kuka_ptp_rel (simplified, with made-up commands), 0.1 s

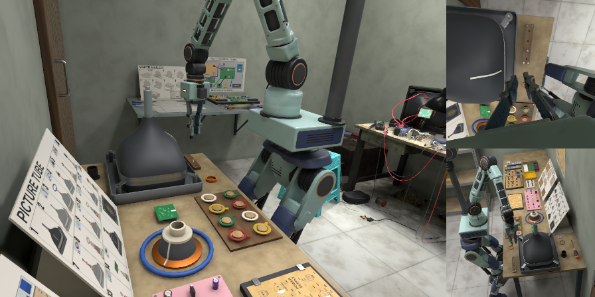R joints -14 26 -57 137 41 35 -4, 284 -192 169, 0 1 -100, -95 -30 0, 18. Torso joints 361. Base. Camera 674 794 480, -44 -83 -34, -89 45 6

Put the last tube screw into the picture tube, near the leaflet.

PTP_REL {A1 4.27, A2 0.93, A3 3.04, A4 -0.53, A5 0.89, A6 -1.02, A7 -6.04}
